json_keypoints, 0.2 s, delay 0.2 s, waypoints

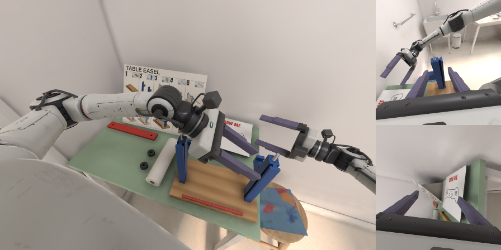R 638 -23 115, 18 97 -17, 3 -18 -98, 128. L 386 -7 226, 20 -82 -53, -97 -23 0, 62. Base. Camera 141 40 544, 62 35 -70, 49 -87 0
{"right": {"points": [616.7, -139.4, 135.0, 636.0, -10.0, 187.4, 640.9, -36.4, 41.8]}, "left": {"points": [361.6, 91.8, 290.3, 345.6, -16.6, 226.2, 425.7, 2.7, 226.6]}, "base": [0.0, 0.0, 0.000]}

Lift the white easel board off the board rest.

{"right": {"points": [615.2, -139.5, 124.8, 636.8, -10.4, 177.2, 640.7, -36.8, 31.7]}, "left": {"points": [362.5, 90.6, 291.7, 345.8, -16.9, 226.4, 426.0, 2.4, 226.3]}}
